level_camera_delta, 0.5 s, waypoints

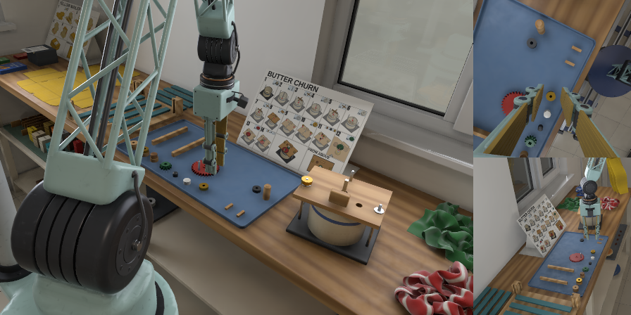R -24 599 930, 1 100 -1, -41 -1 -91, 40. Base. Camera 716, 3 53 85, 100 -7 0

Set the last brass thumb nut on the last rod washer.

R468545514501489502500 B500500500
